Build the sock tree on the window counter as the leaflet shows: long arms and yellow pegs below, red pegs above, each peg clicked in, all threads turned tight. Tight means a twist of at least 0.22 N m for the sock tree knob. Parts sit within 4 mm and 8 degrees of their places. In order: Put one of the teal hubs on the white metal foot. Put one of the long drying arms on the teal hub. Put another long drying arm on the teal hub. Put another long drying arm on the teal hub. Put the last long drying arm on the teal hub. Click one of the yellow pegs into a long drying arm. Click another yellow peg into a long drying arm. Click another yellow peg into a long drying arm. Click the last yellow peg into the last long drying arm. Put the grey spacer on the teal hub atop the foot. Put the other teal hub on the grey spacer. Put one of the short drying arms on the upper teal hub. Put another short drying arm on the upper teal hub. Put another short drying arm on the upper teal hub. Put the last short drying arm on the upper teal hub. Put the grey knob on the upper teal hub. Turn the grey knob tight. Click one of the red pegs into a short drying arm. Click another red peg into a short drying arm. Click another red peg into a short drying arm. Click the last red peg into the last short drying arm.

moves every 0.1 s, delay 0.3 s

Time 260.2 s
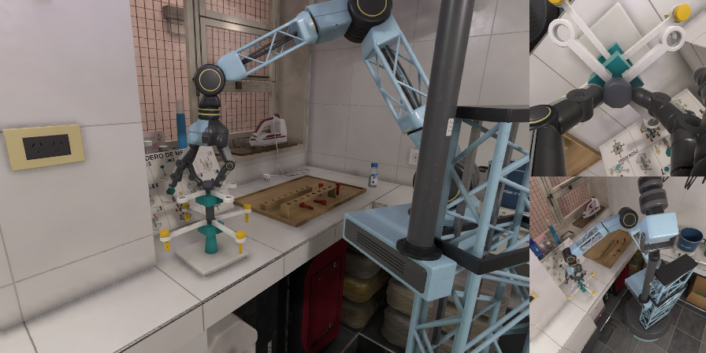C516 R465568467495600500400495505032t500471675i530595676m500526677r470594676e573455484

R500498501501544500500
R500499501501544500500e497498487
R500499501501544501500
R500499501500543501500
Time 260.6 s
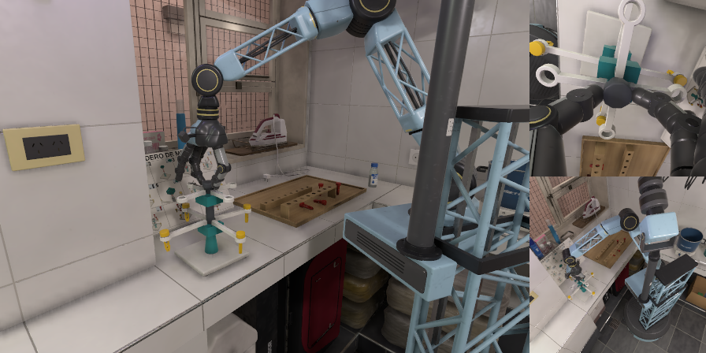C516 R464568467496600503424496565032t500471675i530594676m500526677r470594676e572453476

R500499501500543500500
R500499501500544500500
R500499501501544500500
R500499501501543500500
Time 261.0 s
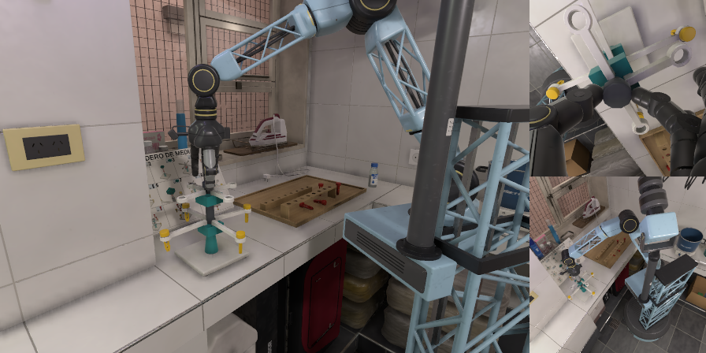C516 R464568467499600504479495598032t500471675i530594676m500526677r470594676e571452470

R500499501501544500500
R500498501500545500500
R500499501500542500500
R500499501500533500500
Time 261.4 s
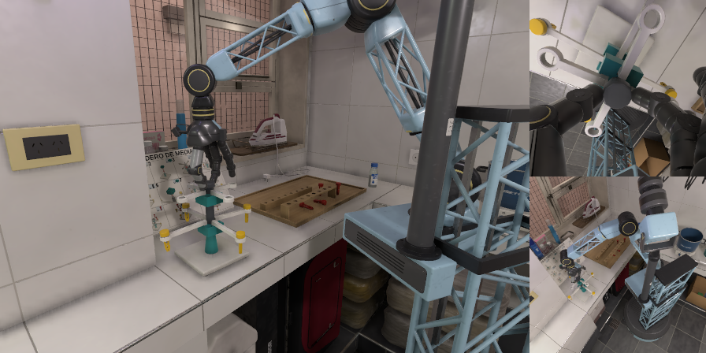C516 R464568467502600504543495590032t500471675i530594676m500526677r470594676e569452465

R500498501501522500500t500512496m500482494
R500498501501510500500t500503499m500496499e500501501
R501499501500503500500t500499500m500501500
R501499501
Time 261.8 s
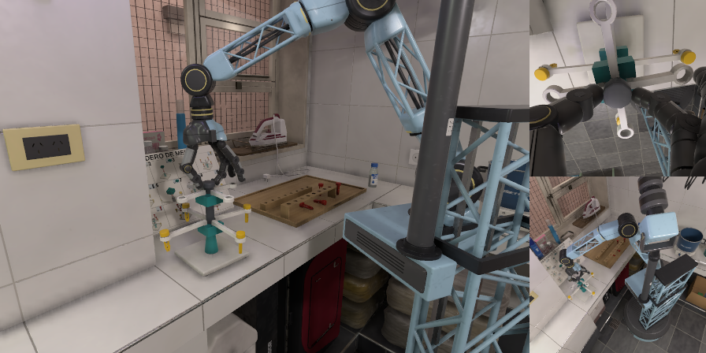C516 R464568467504600502585495553032t500471675i530594676m500526677r470594676e567452462

Rt500499500
Rm500501500
Rt500497500m500503500
Rt500495500i500513494m500506500r500513494
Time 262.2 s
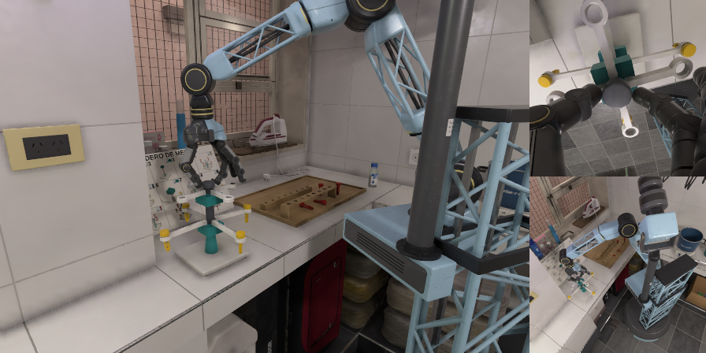C516 R464568467504600502588495548036t500469676i530594676m500528678r470594676e568452462

Rt500494500i500520489m500505500r500517491
Rt500497500i500520488r500517490
R500500500500494500500i500515490r500516489
R500500500500485500500i500512491r500514489
R500500500500473500500i500508493r500511491
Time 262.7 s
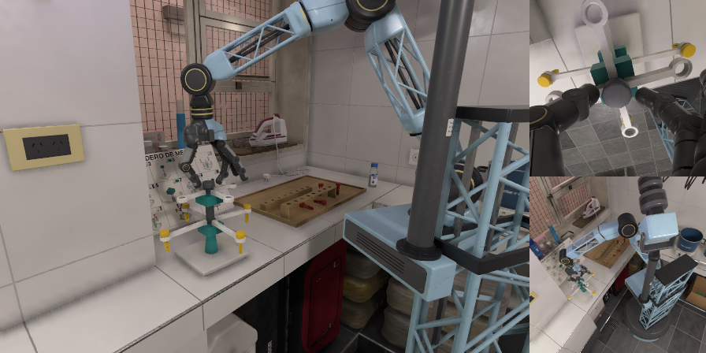C516 R464568467504600502587495548045t500465676i530605672m500533678r470604672e568452462

R501500499500462500500i500505495
R501500500500456500500r500503497
R501499500500455500500i500505496r500502499
R500499500500456500500i500505496
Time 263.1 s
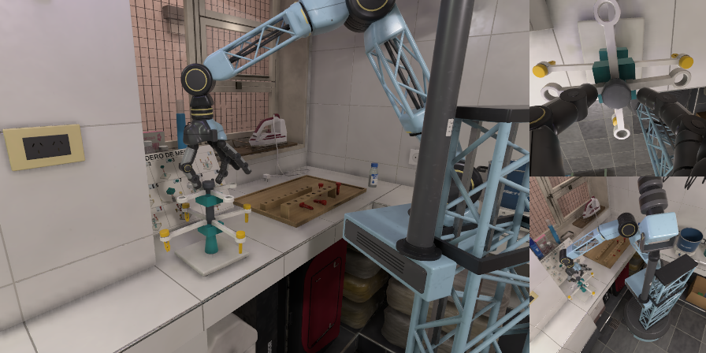C516 R464568467504600503575495566047t500464676i530622659m500534678r470621660e568452463

R500499500500457500500
R501500500500457500500i500503497
R501500500500456500500
R501500500500456500500e505500515
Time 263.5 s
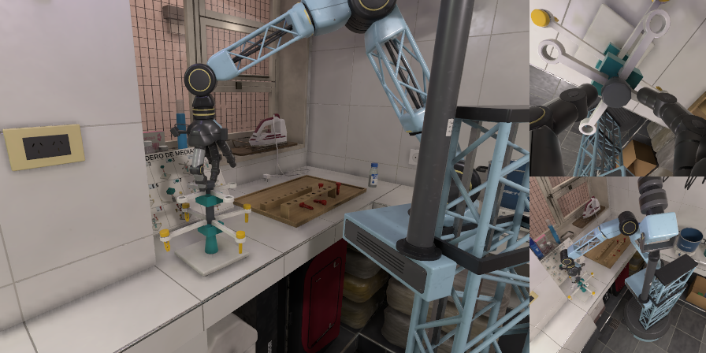C516 R464568467501600505518495598047t500464676i530622660m500534678r470626656e570452467

R500500500500457500500
R500500501500457500500
R501500500500456500500
R501499500500456500500
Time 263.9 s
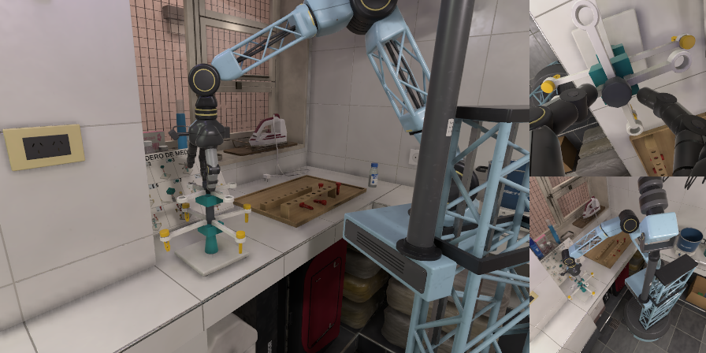C516 R464568467497600505454495589047t500464676i530624657m500534678r470625657e572452472

R501499501500457500500
R500500501500457499500e501506521
R500500500500457499500
R500500501499456500500
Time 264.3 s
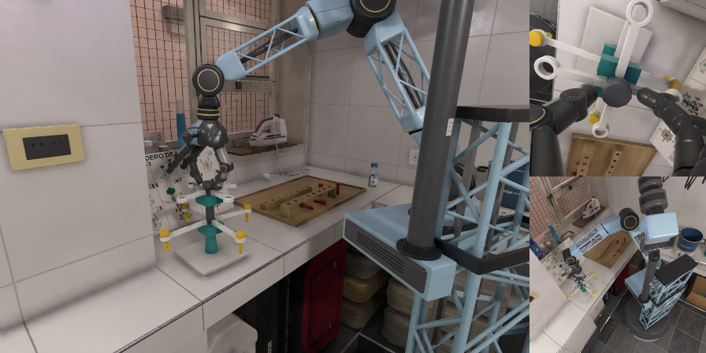C516 R464568467495600502409494542047t500464676i530625657m500534678r470625657e573453478

R500500500499456500500
R500501500500456500500
R499501500500456500500e496513526
R500500500500455499500
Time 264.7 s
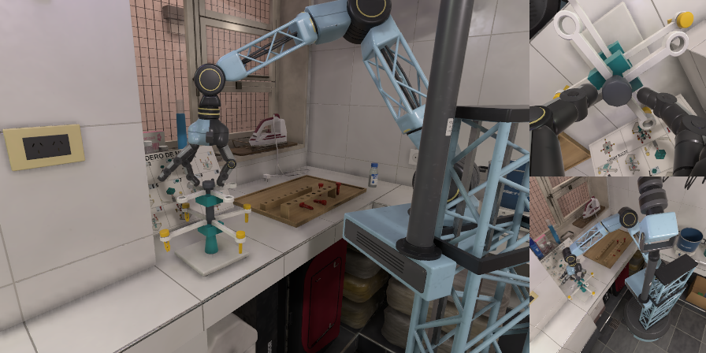C516 R464568467495600499403495477047t500464676i530625657m500534678r470625657e574455487

R501500501500454499500
R500500500500453500500
R500500500500453500500e493520526
R500500500500453500500
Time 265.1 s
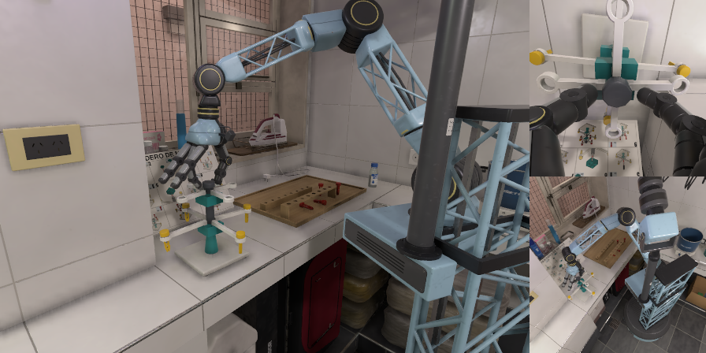C516 R464568467497600496438495422047t500464676i530625657m500534678r470625657e572461497

R499501500500453500500
R500500499500453500500
R500500500500453499500e489523521
R500500500500453499500
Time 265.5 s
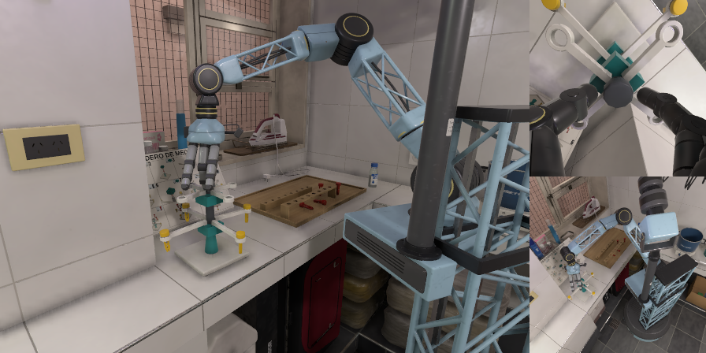C516 R465568467500600495504495400047t500464676i530625657m500534678r470625657e569469508

R499501499500455500500
R500501499501463500500e491517512
R501500499501474500500t500501500
R500500499500486500500t500504500m500496500
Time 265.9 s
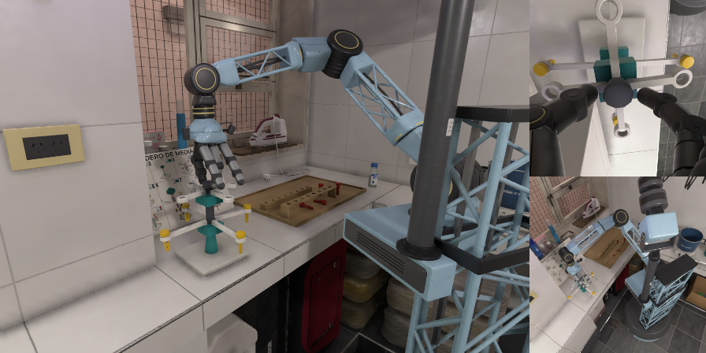C516 R464568467504600496569494427047t500464676i530625657m500534678r470625657e565478517

Rt500508500m500493500
Rt500510500m500490500
Rt500503499i500499501m500495499r500499500
Rt500509498i500494505m500486496r500496503
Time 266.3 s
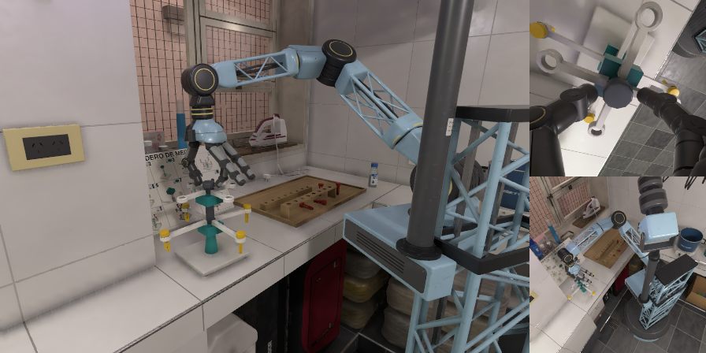C516 R464568467505600498592495461046t500464676i530625657m500533678r470625657e562483521

Rt500515495i500493506m500476491r500493506
R500499500500501500500t500519493i500492506m500471488r500492506
R500499501500507500500t500519493i500492506m500470488r500492506
R500499501500515500500t500521493i500492506m500468487r500492506
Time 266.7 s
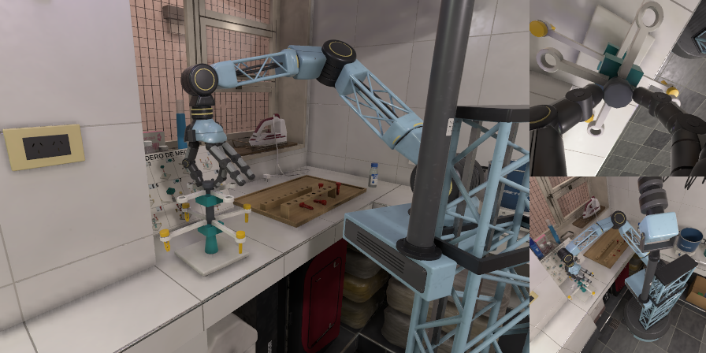C516 R464568467505600498592495461034t500470675i530623658m500527678r470623658e562483521

R501499500500528500500i500492505r500492505
R501499500500540500500i500492505r500492505e508483487
R501499500500546500500i500492505r500492505
R501499501500548500500i500492505r500492505
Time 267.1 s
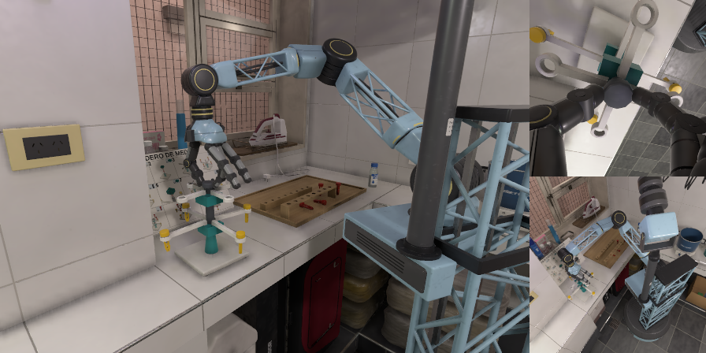C516 R464568467505600497588495452031t500472675i530614666m500526677r470614665e563482520

R501499500500548500500i500492505r500492505
R501499500500548500500i500492504r500492504e510479480
R501499500500548501500
R500499500500547501500
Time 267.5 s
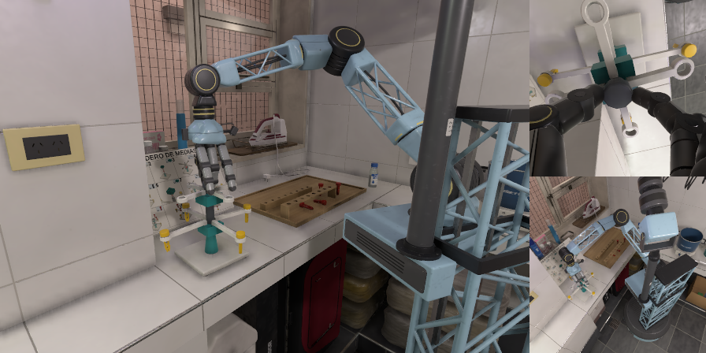C516 R464568467502600495540495409031t500472675i530604672m500526677r470604671e567474513

R500499500500547500500i500497501r500497501
R500499500500547500500
R500499500500546501500e506486476
R500499500500546501500
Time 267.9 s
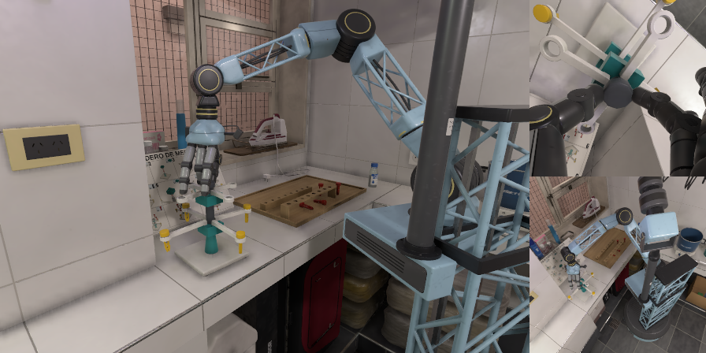C516 R465568467498600495470495405031t500472675i530596676m500526677r470597675e571464503

R500499501500545500500
R500499500500544500500
R500499500500544501500
R500499501500544501500
